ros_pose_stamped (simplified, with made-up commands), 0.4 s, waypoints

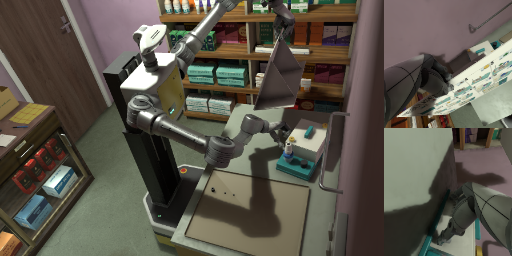R 667 83 35, 73 -22 -65, 29 96 0, 74, tips 9 -12 132, 16 111 135, 7 47 81, -11 43 72. L 574 314 469, -30 -1 -95, -96 0 30, 0, tips 17 -43 133, 27 -56 135, 7 -56 135, -11 -46 60. Base. Camera 832 -1061 1168, -39 65 -65, 91 37 -18
right_pose: {position: {x: 0.6674, y: 0.0829, z: 0.0349}, orientation: {x: 0.131, y: 0.899, z: -0.060, w: 0.414}}
right_gripper: {position: 0.0745}
right_thumb: {thumb_x: 0.0085, thumb_y: -0.0119, thumb_z: 0.1320}
right_index: {index_x: 0.0159, index_y: 0.1106, index_z: 0.1345}
right_middle: {middle_x: 0.0066, middle_y: 0.0470, middle_z: 0.0806}
right_ring: {ring_x: -0.0109, ring_y: 0.0434, ring_z: 0.0716}
left_pose: {position: {x: 0.5739, y: 0.3144, z: 0.4690}, orientation: {x: 0.698, y: -0.700, z: -0.103, w: 0.109}}
left_gripper: {position: 0.0000}
left_thumb: {thumb_x: 0.0173, thumb_y: -0.0429, thumb_z: 0.1334}
left_index: {index_x: 0.0267, index_y: -0.0561, index_z: 0.1352}
left_middle: {middle_x: 0.0070, middle_y: -0.0561, middle_z: 0.1346}
left_ring: {ring_x: -0.0108, ring_y: -0.0465, ring_z: 0.0599}
base: {forward: 0.0000, left: 0.0000, turn_left: 0.000}

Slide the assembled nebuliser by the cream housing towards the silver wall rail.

right_pose: {position: {x: 0.6531, y: 0.0870, z: 0.0350}, orientation: {x: 0.131, y: 0.897, z: -0.060, w: 0.417}}
right_gripper: {position: 0.0705}
right_thumb: {thumb_x: 0.0091, thumb_y: -0.0073, thumb_z: 0.1326}
right_index: {index_x: 0.0165, index_y: 0.1111, index_z: 0.1346}
right_middle: {middle_x: 0.0063, middle_y: 0.0468, middle_z: 0.0799}
right_ring: {ring_x: -0.0109, ring_y: 0.0434, ring_z: 0.0717}
left_pose: {position: {x: 0.5743, y: 0.3141, z: 0.4699}, orientation: {x: 0.698, y: -0.700, z: -0.103, w: 0.110}}
left_thumb: {thumb_x: 0.0124, thumb_y: -0.0739, thumb_z: 0.1184}
left_index: {index_x: 0.0220, index_y: -0.0418, index_z: 0.1286}
left_middle: {middle_x: 0.0054, middle_y: -0.0428, middle_z: 0.1273}
left_ring: {ring_x: -0.0107, ring_y: -0.0457, ring_z: 0.0606}
